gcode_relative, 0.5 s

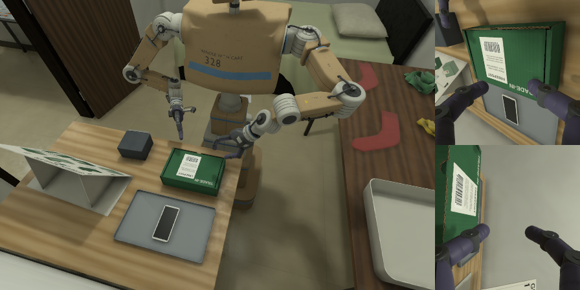R 337 -153 158, 91 42 -4, 4 0 100, 40, tips 0 -29 146, 0 28 147. L 411 47 180, 9 -62 -78, 8 78 -62, 43, tips 0 31 146, 0 -29 147. Base. Camera 914 158 895, -59 -15 -79, -24 97 0

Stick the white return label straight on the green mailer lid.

M2
